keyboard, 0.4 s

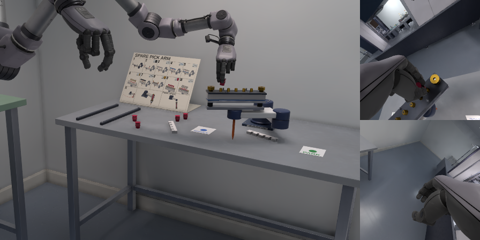R -199 156 985, 1 100 0, 89 -1 -46, 32, tips 15 23 124, 23 71 125, 5 71 125, -11 40 66, -27 37 59. L 172 300 1631, 0 100 0, 12 0 99, 10, tips 15 -32 124, 21 -52 124, 5 -62 125, -12 -43 56, -28 -40 51. Base. Camera 564, 1 28 96, 100 -3 0

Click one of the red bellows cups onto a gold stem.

L> f13 x10
